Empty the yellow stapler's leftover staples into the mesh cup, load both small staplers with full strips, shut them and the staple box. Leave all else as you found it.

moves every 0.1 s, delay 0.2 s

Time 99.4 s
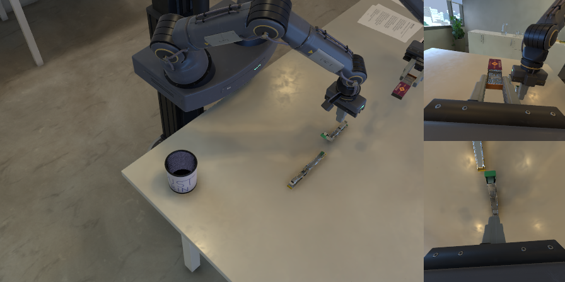C553 R597768477510599510429500571000e531663470 L639728479437518424423499563029e620681566

R467506469510500490500
R474518476509500491500
R484526485507500493500
R495524496
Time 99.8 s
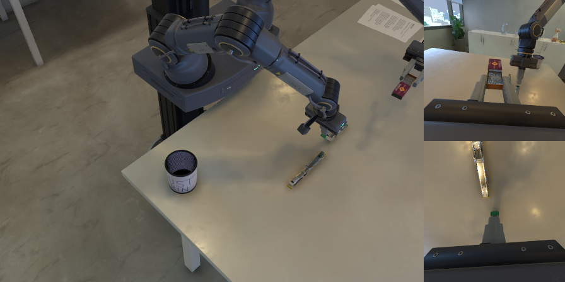C553 R583768462524594523429501571000e512659451 L639728479437518424423499563029e620681566

R503515505500500501500
R509501511496500504500
R513488514493500507500
R516483517492500508500
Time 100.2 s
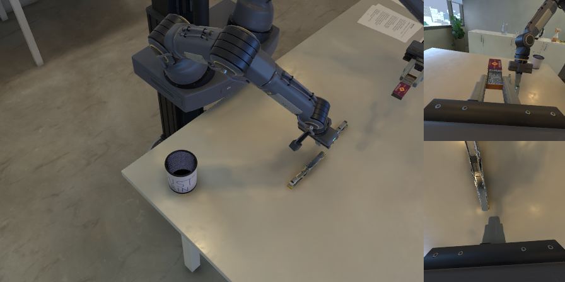C553 R582777462526593527429500571000e510667444 L639728479438518424423499563029e620681566

R518486519492500507500
R520491521493500506500e526499530
R521496522495500505500
R522503523497500503500
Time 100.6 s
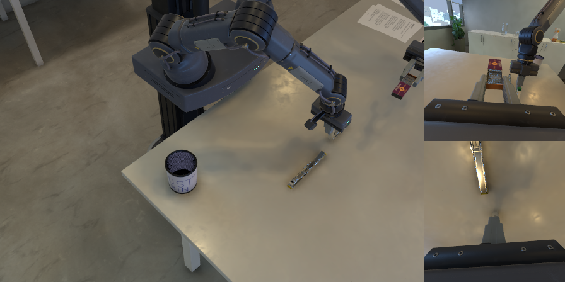C553 R590771469516597516429500570000e521661458 L639728479437518424423499563029e620681566

R521509522
R518513519
R515515516
R512515513
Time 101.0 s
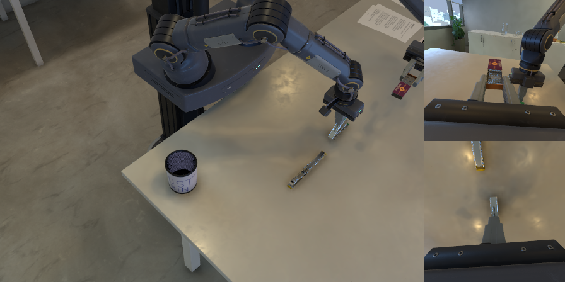C553 R600773479512599512429500571000e531664468 L639728479437518424423499563029e620681566

R509512510
R506510507
R504509505
R502506503
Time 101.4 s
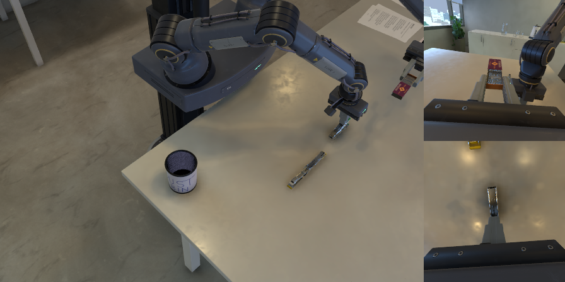C553 R605779485512598512429500571000e537671472 L639728479437518424423499563029e620681566

R500503502
R499502501
hold
hold
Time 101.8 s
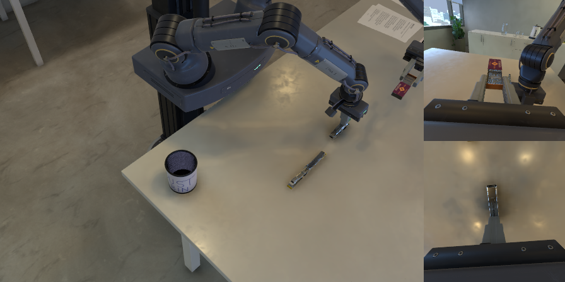C553 R606782486513598512429500571000e539673473 L639728479437518424423499563029e620681566

hold
R499494500
R498488500500499500534
R498481499498493501500
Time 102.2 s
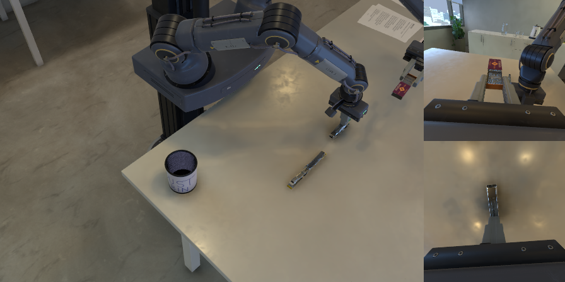C553 R606782486513598512429500571000e539673473 L639728479437518424423499563029e620681566

R497477498496485502500
R496479495493474502500e497496497
R493487492491465503500
R492492490491459505500
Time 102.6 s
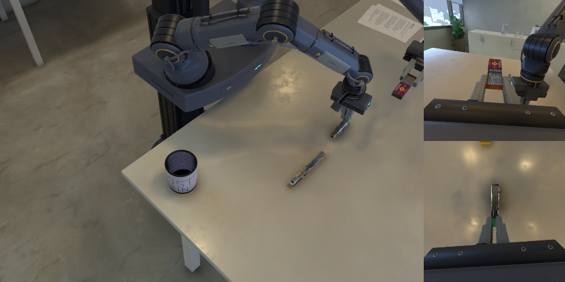C553 R606774485509599510419502558013e537669474 L639728479437518424423499563029e620681566

R492495490492458507500
R491497489493457508500
R491499489494456509500
R491500489495457510500
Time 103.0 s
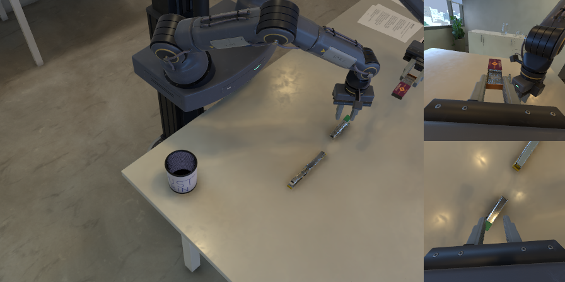C553 R603771481498600499400498500034e537670473 L639728479437518424423499563029e620681566

R491500488496457511500
R491501488498459512500
R491502488499460513500e506515497
R491503488500459515500
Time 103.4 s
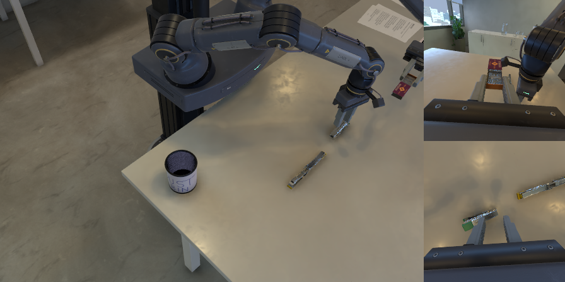C553 R600771476487598487422482440034e539673473 L639728479437518424423499563029e620681566

R490503489502460516500
R490503489503460517500
R490504488503460518500
R490506488505460519500
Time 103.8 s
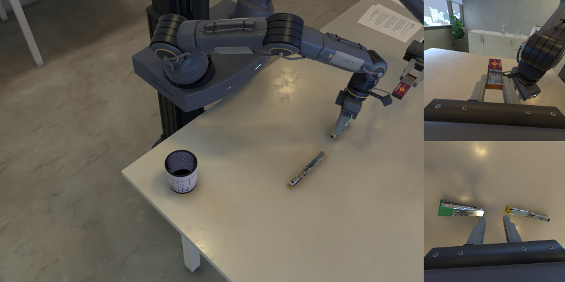C553 R596772470475594477476471407034e542679473 L639728479437518424423499563029e620681566

R490506488506461520500
R490507488506464521500
R491507489507466521500
R492506492506475516500
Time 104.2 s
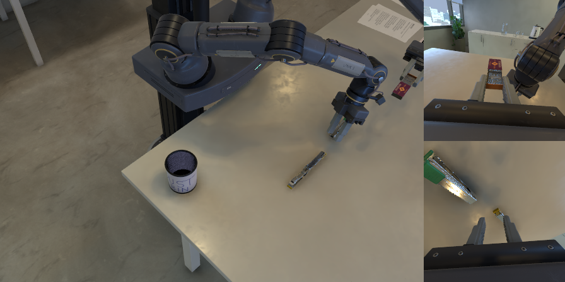C553 R592775465465587466541481411034e544685474 L639728479437518424423499563029e620681566

R494504495504484510500
R497502498502492505500
hold
hold
